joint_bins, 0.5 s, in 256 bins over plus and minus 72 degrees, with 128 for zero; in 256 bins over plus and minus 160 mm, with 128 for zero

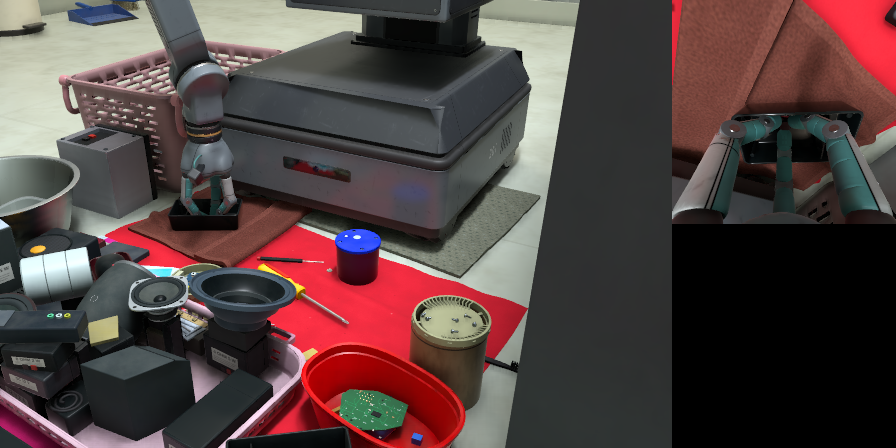R joints 29 90 107 5 -19 67, 357 -167 28, 0 0 -100, -4 -100 0, 11, tips 0 -12 146, 12 8 146, -12 8 146. Torso joints 61. Camera 1149 551 562, -77 -44 -47, -50 87 0

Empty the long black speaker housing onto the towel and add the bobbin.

128 128 128 128 128 128 31 128 124 129 135 131 130 122 131 130 128
